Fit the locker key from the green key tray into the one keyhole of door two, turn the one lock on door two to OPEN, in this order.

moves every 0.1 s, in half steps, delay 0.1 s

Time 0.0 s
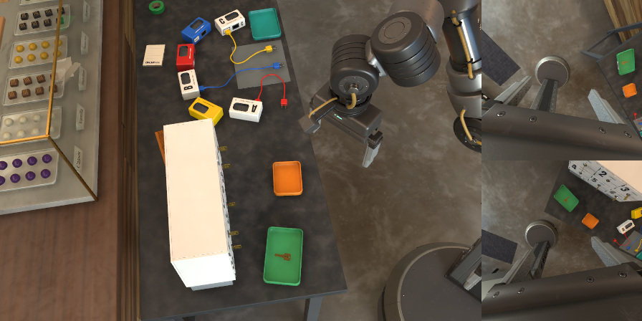C559 R530699369500600500426500567110e568635421 L594721298500600500426500567110e660634282

hold
R500494500 L500494500
R500482500e500482500 L500482500e500482500
R502466500e498464500 L500466500e500464498
R502450500e500452500 L502452500e500452500
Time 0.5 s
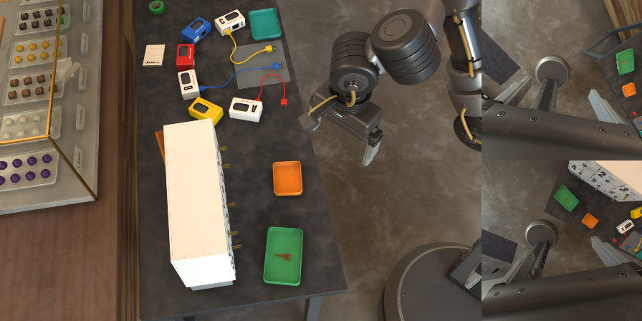C559 R530696369500600500426500567110e569631420 L593718298500600500426500567110e660631283

R502442500e507448495 L502442500e505450503
R500444500e507448495 L502442500e505452503
R500450500e502452498 L502450500e502454502
R500456500e498456500 L500456500e500456500
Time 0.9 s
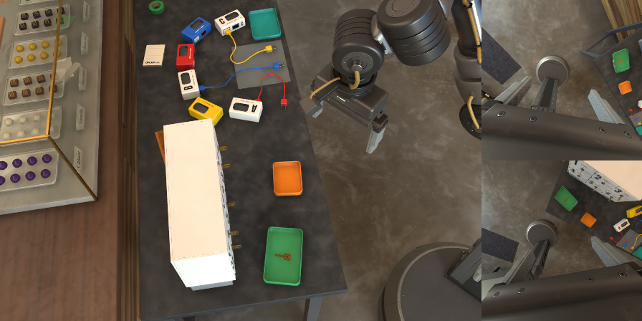C559 R531685369500600500426500567110e570621420 L594707298500600500426500567110e660621283

R500458500e498456502 L500460500e498456500
R500462500e496458503 L500462500e498456498
R500468500e491462508 L500470500e495460495
L500484500
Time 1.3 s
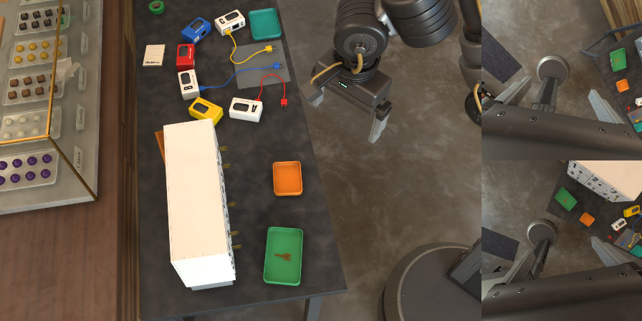C559 R530677369500600500426500567110e569613420 L594699298500600500426500567110e660612283

hold
hold
hold
hold
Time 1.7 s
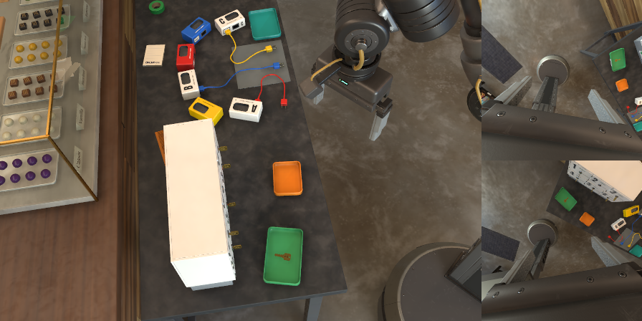C559 R530677369500600500426500567110e568612421 L593699298500600500426500567110e659612283

L502498500
R497508505498496502489
R488528512497486505500
R477554522493476507478
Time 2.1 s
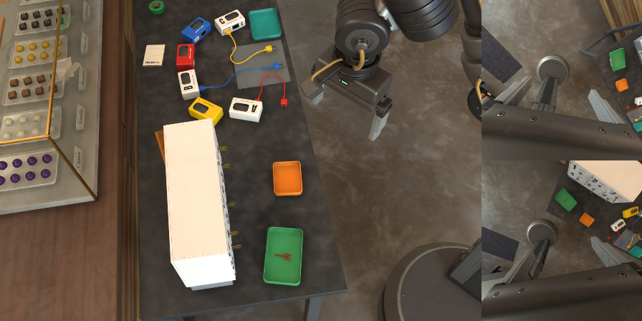C559 R530679369499600499424500564099e567614423 L594699298500600500426500567110e660612282

R466578530491466510500
R459598535490460512489
R457614536488454514500e461576580
R459622533487454516488e465584579
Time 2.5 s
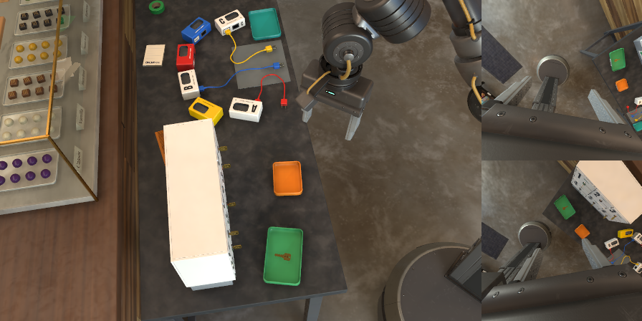C559 R522697376493599491410497543077e559627437 L593699298500600500426500567110e660612282

R462626529487452518500
R465630524489452520489
R466630518493454521500
R468634513496456523489
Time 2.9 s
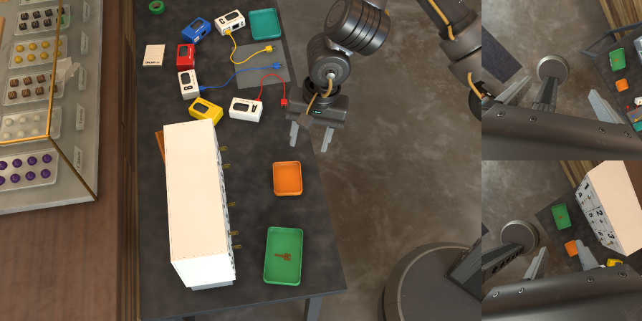C559 R515723381485597480402487512053e550649451 L594699298500600500426500567110e659611282

R469634507500456524500
R473636498506454525500
R476636490512454524500
R481636483516454526500
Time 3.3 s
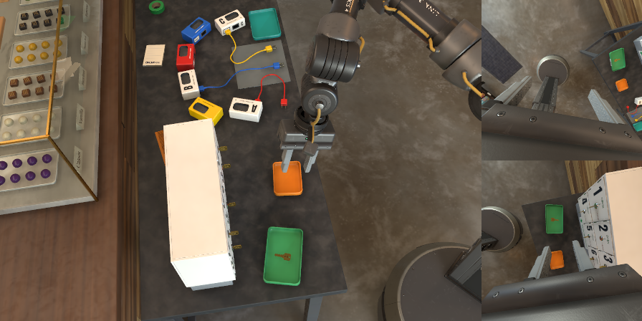C559 R510746381478594476405474485042e544665454 L594699298500600500426500567110e659611282

R482634479523456527500
R484632474531456529500
R487630468537456528500e450704433 L500500500
R490614465539458528500e460666416
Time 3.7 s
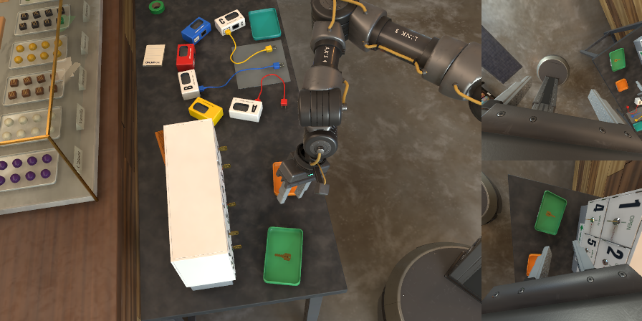C559 R506776375467593484423464448042e532702445 L594699298500600500426500567110e660611282

R492588465537464524500e461596413
R495568470534472521500e461550415
R494558477532476519500e463524415
R496556476532474519500e462512407
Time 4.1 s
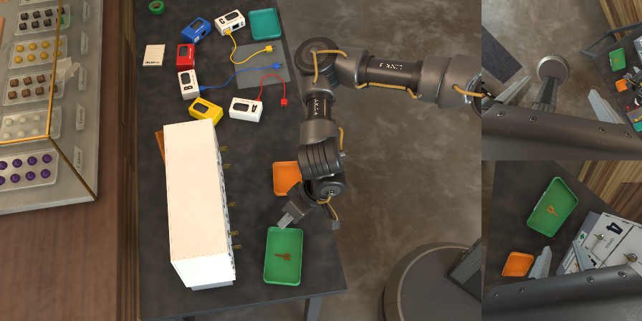C559 R505790369457590495440467427042e526714433 L594699298500600500426500567110e660611282

R496554478533474517500e460502397
R494550479533474517500e462494385
R497548480534474519500e468494371
R499544480536474520500e475494348
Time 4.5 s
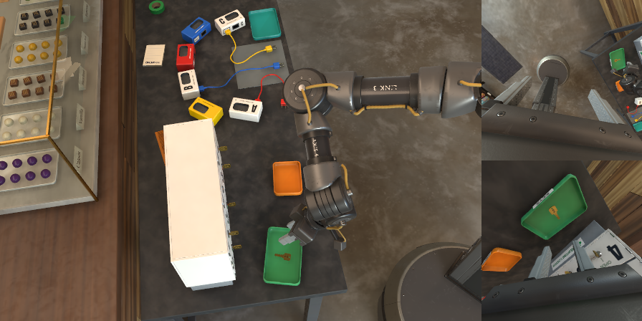C559 R504802364445583506460480410042e518715407 L593699298500600500426500567110e660612282

R499540480538472520500e485490328
R497530484534476519500e499490336
R498520488525482516500e510496365
R501512494516490510500e513500409
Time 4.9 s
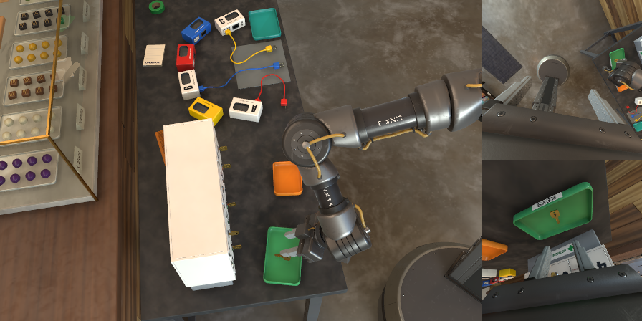C559 R503808360433573512478496403042e517713376 L594699298500600500426500567110e660611282

R502508498511494504500e510502448
Re506500475
hold
hold
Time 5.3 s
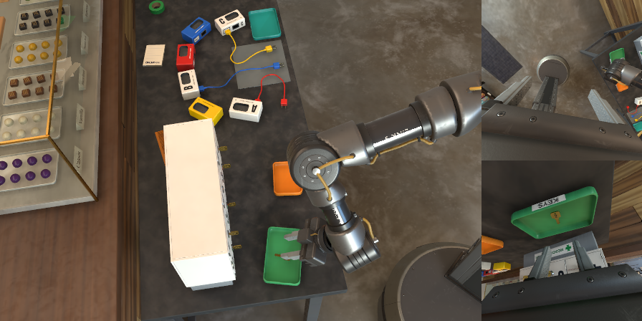C559 R503809360431571514480500402042e518713369 L594699298500600500426500567110e660612282

hold
hold
hold
hold
R500518500500500500484
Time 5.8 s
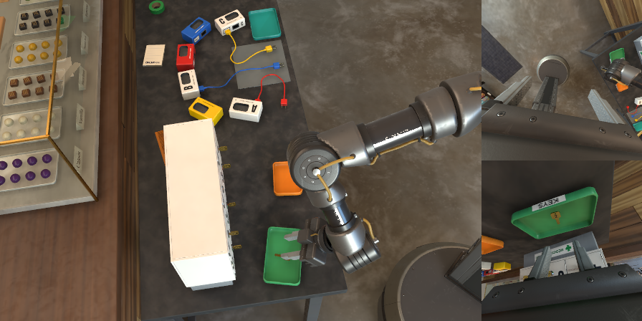C559 R504809360431571514480500402042e518713369 L594699298500600500426500567110e660612282

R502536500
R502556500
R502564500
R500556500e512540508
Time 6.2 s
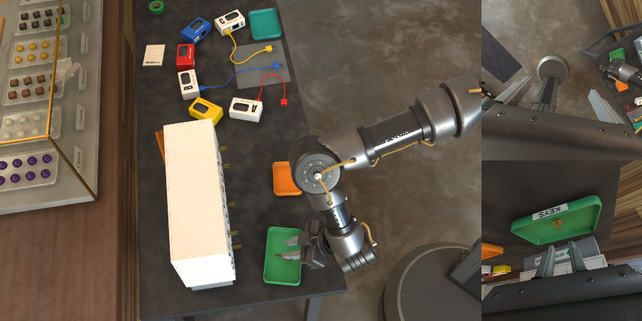C559 R504817360431571514480500402026e520720369 L594699298500600500426500567110e660612282

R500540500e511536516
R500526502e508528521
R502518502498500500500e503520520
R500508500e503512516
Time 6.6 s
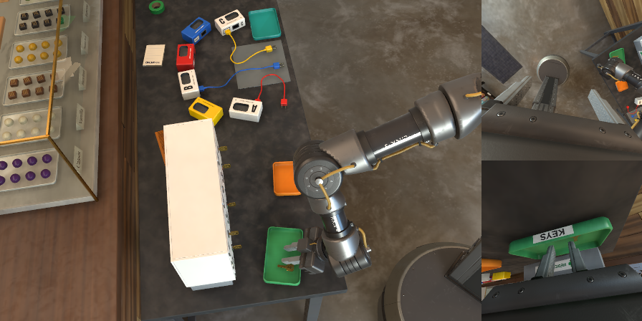C559 R504825360431571514480500402026e521726372 L594699298500600500426500567110e660612282

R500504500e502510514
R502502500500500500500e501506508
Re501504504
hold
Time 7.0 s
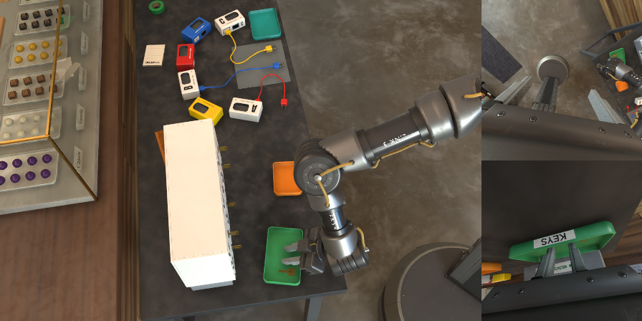C559 R504826360430570514480500402026e521727374 L594699298500600500426500567110e660612282

hold
hold
R499492496
R501482492500498498500
R505474479499494496500
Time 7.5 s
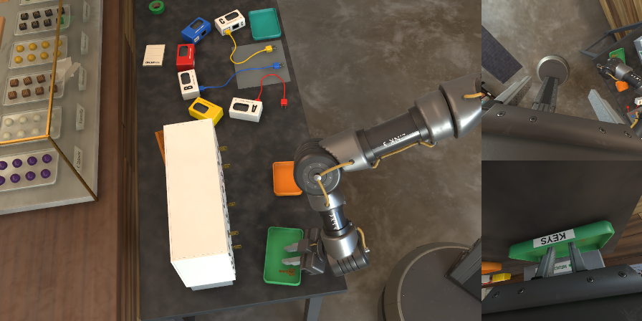C559 R504824359431571514480500402026e521726374 L594699298500600500426500567110e660612282

R509476466499490494500
R511484456499488492500
R509494454499488492500
R507506466499490492500
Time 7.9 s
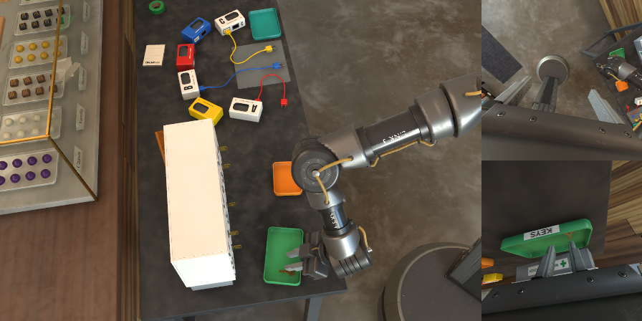C559 R506821351433574508488500401026e520723373 L594699298500600500426500567110e660612282

R505514479
R503516491
R501516496500498498500e505512505
R500514500e503512516
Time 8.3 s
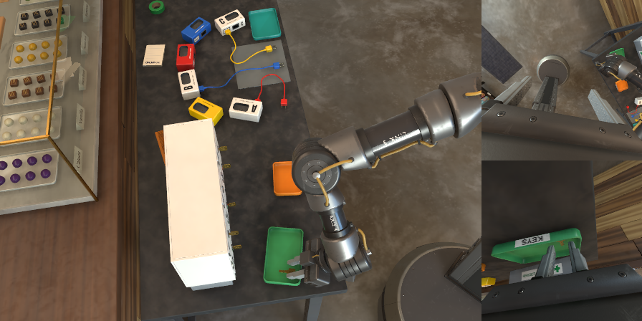C559 R506824349435575506490500400026e520723372 L594699298500600500426500567110e660612282

R500512502e503512516
R502508500e503510508
R500506500
hold
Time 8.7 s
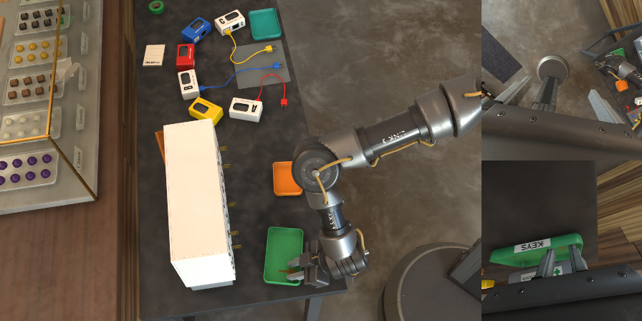C559 R506826349435576506491500400026e521725374 L594699298500600500426500567110e660611282

hold
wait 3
R500502500500500500474
hold
hold
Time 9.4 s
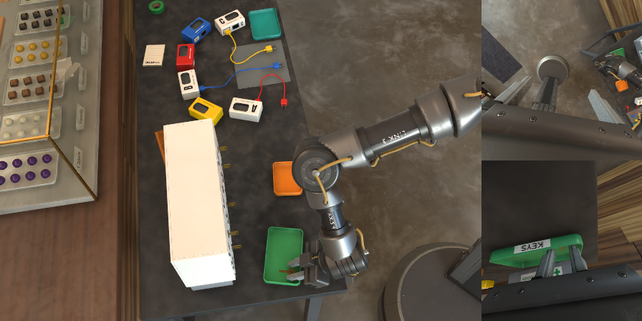C559 R506826349435576506491500400026e521725374 L594699298500600500426500567110e660611282

hold
hold
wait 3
R500494502494506499500
R499482504483512497500
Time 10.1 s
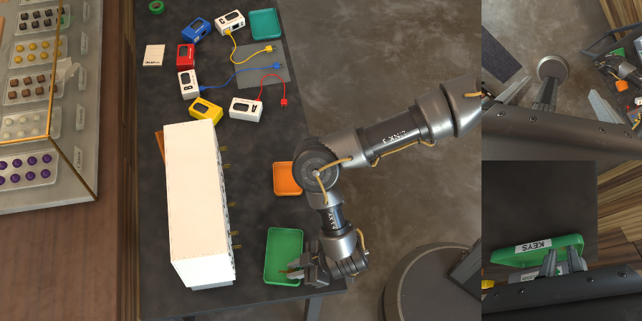C559 R506826349435576506491500400019e521725374 L594699298500600500426500567110e660611282

R495466507468518493500
R495454509458526493500
R492442513448534492500
R487432518440542492500
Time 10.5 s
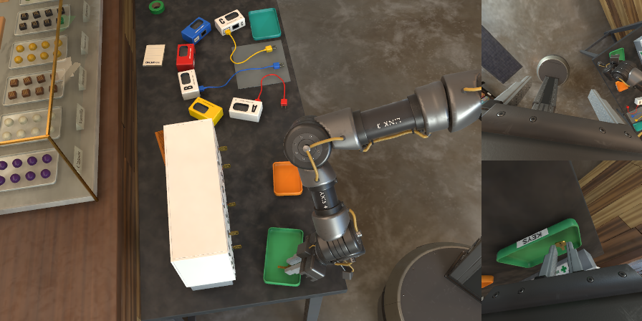C559 R505817350439579496472474407019e517718390 L594699298500600500426500567110e660611282

R482428523436546494500
R478428528434548495500
R475426531435550497500
R471424533435550499500
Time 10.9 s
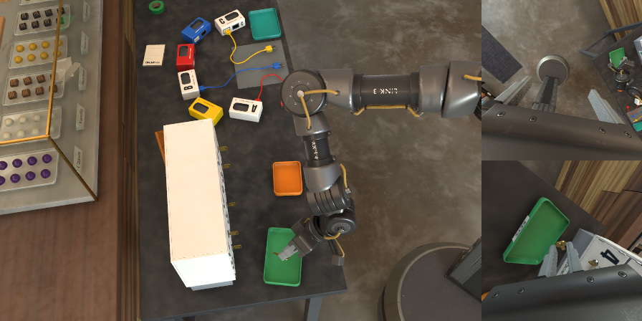C559 R501804356439577482445442440019e519709418 L594699298500600500426500567110e660611282

R470422537435550499500
R464420540435548501500
R461418545434548503500
R459416545434546505500
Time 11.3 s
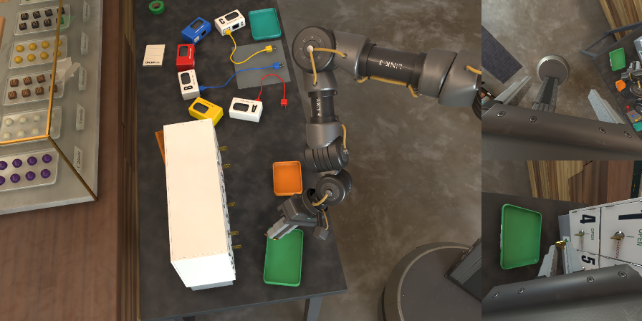C559 R494788364431567473432427491019e528703439 L594699298500600500426500567110e660611282

R457416548434546507500
R454416550435544509500
R452416551431544512500
R452418551431540512500
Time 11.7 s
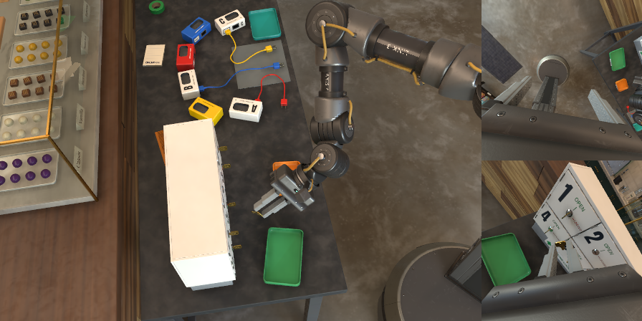C559 R486772373419550469441432544019e535698450 L594699298500600500426500567110e660611282

R451426549429538514500
R449432547430538518500
R450444541430536520500
R453456536433532521500
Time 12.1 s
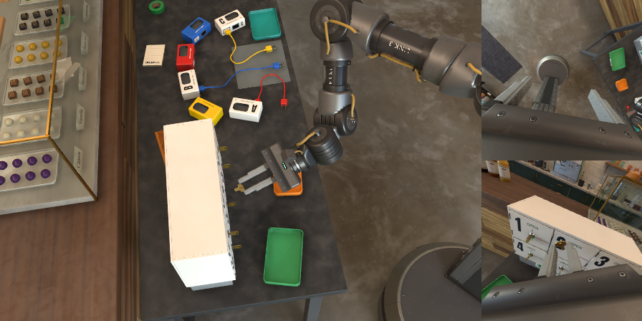C559 R477759381409530471459455579019e537698452 L594699298500600500426500567110e660611282

R467474524450522516500
R480488512469514511500
R488496502481508507500e493532481
R492498499485506507500e501534492
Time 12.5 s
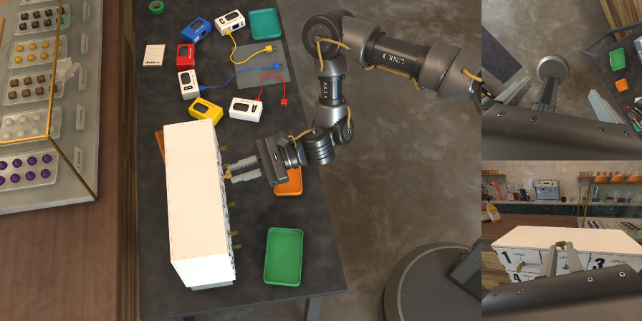C559 R471754385403513477475480595019e532705445 L593699298500600500426500567110e660611282

R492500501487506506500e509536503
R492498501487506506500e511536504
R490498504485508505500e516538510
R488498504479508508500e522552509
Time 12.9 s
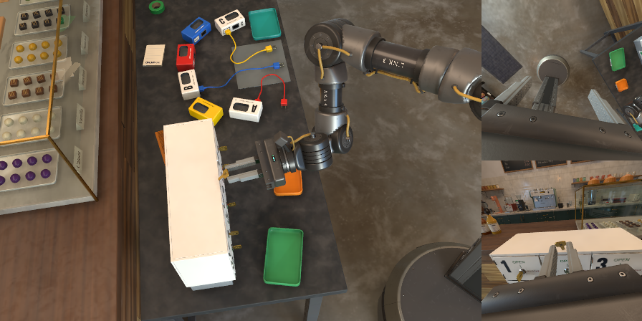C559 R469754386402508480479487597019e534710446 L594699298500600500426500567110e660612282

R485500507475512510500e528568508
R495506507481510509500e527566504
R507514505
R517520503e521536505
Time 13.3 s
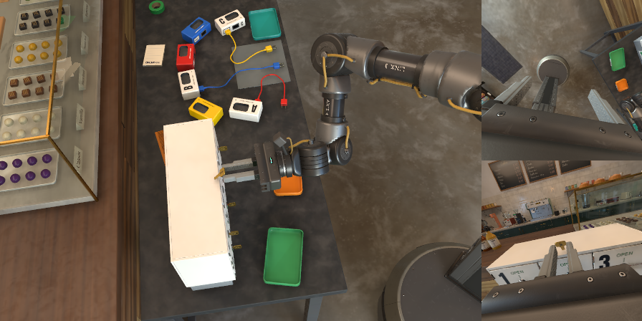C559 R468755387401501486486499599019e538722447 L594699298500600500426500567110e660611282

R519524503e523536506
R519528503e525536506
R518528501e521532503
R514524500e519528503
